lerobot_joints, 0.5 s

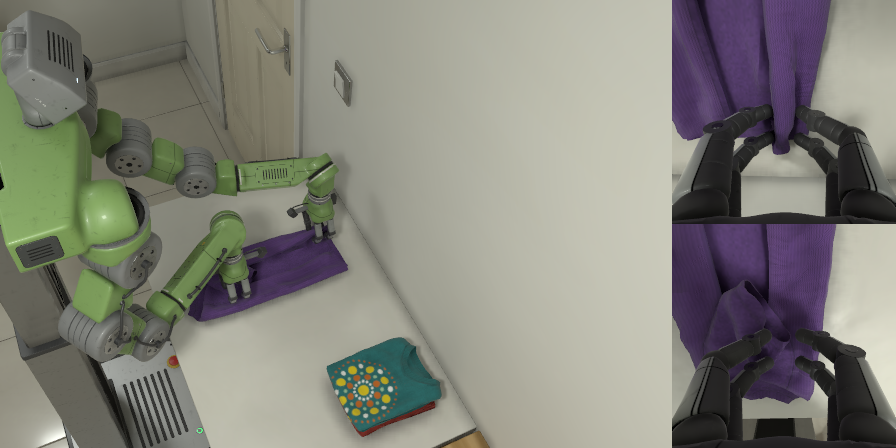R joints -33 -37 55 83 136 125 -101, 326 -41 40, 0 0 -100, 0 -100 0, 26, tips 19 -21 147, 18 21 147, -18 21 146, -18 -21 147. L joints -16 36 5 49 145 109 71, 604 53 27, 0 0 -100, -1 100 0, 24, tips 18 20 146, 18 -20 147, -18 -20 147, -18 20 146. Torso joints 750. Base. Camera 62 -1042 1658, 29 53 -79, 90 -43 5
{"right_j1.pos": -32.6, "right_j2.pos": -37.2, "right_j3.pos": 54.5, "right_j4.pos": 83.1, "right_j5.pos": 136.1, "right_j6.pos": 125.0, "right_j7.pos": -101.2, "right_grip.pos": 20, "right_thumb_x.pos": 18.6, "right_thumb_y.pos": -20.8, "right_thumb_z.pos": 146.7, "right_index_x.pos": 18.4, "right_index_y.pos": 20.8, "right_index_z.pos": 146.7, "right_middle_x.pos": -18.4, "right_middle_y.pos": 20.8, "right_middle_z.pos": 146.3, "right_ring_x.pos": -18.4, "right_ring_y.pos": -20.5, "right_ring_z.pos": 146.6, "left_j1.pos": -15.5, "left_j2.pos": 36.2, "left_j3.pos": 4.7, "left_j4.pos": 48.9, "left_j5.pos": 144.8, "left_j6.pos": 109.0, "left_j7.pos": 70.8, "left_grip.pos": 19, "left_thumb_x.pos": 18.4, "left_thumb_y.pos": 19.9, "left_thumb_z.pos": 146.5, "left_index_x.pos": 18.4, "left_index_y.pos": -20.0, "left_index_z.pos": 146.6, "left_middle_x.pos": -18.4, "left_middle_y.pos": -19.9, "left_middle_z.pos": 146.6, "left_ring_x.pos": -18.4, "left_ring_y.pos": 20.4, "left_ring_z.pos": 146.3, "t1.pos": 749.6, "forward.pos": 0.0, "left.pos": 0.0, "turn_left.pos": 0.0}

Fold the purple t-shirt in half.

{"right_j1.pos": -27.3, "right_j2.pos": -40.4, "right_j3.pos": 55.0, "right_j4.pos": 85.3, "right_j5.pos": 136.7, "right_j6.pos": 124.0, "right_j7.pos": -105.9, "right_grip.pos": 20, "right_thumb_x.pos": 18.5, "right_thumb_y.pos": -20.5, "right_thumb_z.pos": 146.3, "right_index_x.pos": 18.4, "right_index_y.pos": 21.2, "right_index_z.pos": 146.8, "right_middle_x.pos": -18.4, "right_middle_y.pos": 21.2, "right_middle_z.pos": 146.4, "right_ring_x.pos": -18.4, "right_ring_y.pos": -20.9, "right_ring_z.pos": 146.7, "left_j1.pos": -17.7, "left_j2.pos": 38.6, "left_j3.pos": 3.3, "left_j4.pos": 46.5, "left_j5.pos": 145.8, "left_j6.pos": 107.1, "left_j7.pos": 73.9, "left_grip.pos": 19, "left_thumb_x.pos": 18.4, "left_thumb_y.pos": 20.5, "left_thumb_z.pos": 146.1, "left_index_x.pos": 18.4, "left_index_y.pos": -19.8, "left_index_z.pos": 146.6, "left_middle_x.pos": -18.4, "left_middle_y.pos": -20.0, "left_middle_z.pos": 146.7, "left_ring_x.pos": -18.4, "left_ring_y.pos": 20.4, "left_ring_z.pos": 146.2, "t1.pos": 749.5, "forward.pos": 0.1, "left.pos": 0.0, "turn_left.pos": 0.0}
